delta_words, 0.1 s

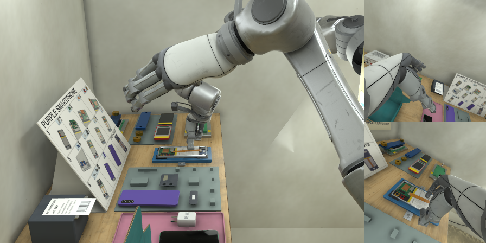R -2 602 1321, -20 98 -2, 1 3 100, 21, tips 15 25 123, 17 76 124, 7 47 80, -11 44 72. L -38 211 721, -33 62 71, 89 -5 46, 104, tips 9 10 133, 25 -112 135, 7 -113 135, -11 -113 131. Base. Camera 653, -1 36 93, 100 4 0

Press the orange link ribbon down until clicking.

R right 13 up 2 away 12 tipaway 3 ccw 1 tipleft 5 close 7t501503500i501490500m499500500r500500500 L right 0 tipaway 0 B500500500
